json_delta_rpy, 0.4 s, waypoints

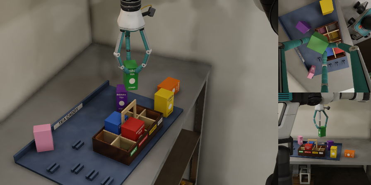R 376 -418 244, 0 0 -100, -10 99 0, 44, tips 0 -54 200, 14 8 200, -14 8 199. Base. Camera 445 659 869, -7 -83 -55, -100 9 0

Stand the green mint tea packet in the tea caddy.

{"arm": {"position": {"x": 15.1, "y": 125.6, "z": 15.3}, "rotation": {"roll": 0.4, "pitch": -0.3, "yaw": 37.5}, "grip": 0.17, "thumb": {"thumb_x": 0.0, "thumb_y": 6.8, "thumb_z": -0.2}, "index": {"index_x": -1.6, "index_y": -3.8, "index_z": -1.0}, "middle": {"middle_x": 3.0, "middle_y": -4.9, "middle_z": -1.0}}, "base": {"forward": 0.1, "left": -0.1, "turn_left": 0.0}}
